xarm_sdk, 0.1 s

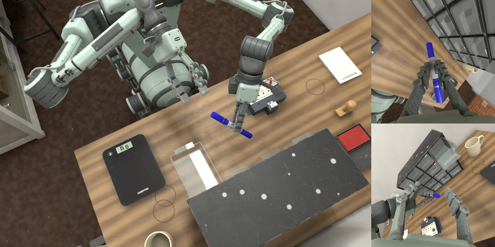R 553 -31 317, 87 8 -48, -37 -54 -76, 66. L 649 68 190, 36 -29 -89, 77 -45 46, 17. Camera 845 -171 927, -34 13 -93, 45 89 -4
right.set_servo_cartesian([553.2, -31.4, 317.3, -122.6, -26.2, -69.0])
right.set_gripper_position(486)
left.set_servo_cartesian([649.0, 68.4, 190.1, 152.8, 3.3, 58.0])
left.set_gripper_position(125)

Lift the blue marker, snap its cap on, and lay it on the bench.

right.set_servo_cartesian([533.1, -34.1, 328.3, -123.1, -26.1, -68.7])
right.set_gripper_position(514)
left.set_servo_cartesian([653.0, 83.1, 164.1, 157.7, -4.3, 54.9])
left.set_gripper_position(0)
